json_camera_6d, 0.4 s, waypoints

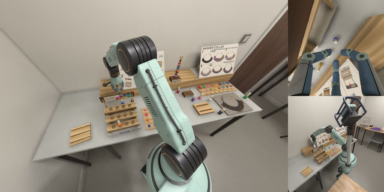R -206 -46 783, 0 66 75, -26 -73 64, 29, tips 0 -23 147, 19 11 146, -19 11 147. Base. Head -43 49. Camera 1557, 0 -66 -75
{"arm": {"position": [-0.206, -0.046, 0.783], "rotation": [-0.967, 0.191, -0.170, -0.255, -0.727, 0.637], "gripper": 0.029, "thumb": [0.000, -0.023, 0.147], "index": [0.019, 0.011, 0.146], "middle": [-0.019, 0.011, 0.147]}, "base": [0.000, 0.000, 0.000], "head": [-0.751, 0.851]}

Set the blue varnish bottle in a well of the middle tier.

{"arm": {"position": [-0.204, 0.018, 0.861], "rotation": [-0.972, 0.176, -0.156, -0.236, -0.736, 0.635], "gripper": 0.029, "thumb": [0.000, -0.021, 0.147], "index": [0.018, 0.011, 0.147], "middle": [-0.018, 0.010, 0.147]}, "base": [0.000, 0.000, 0.000], "head": [-0.749, 0.851]}
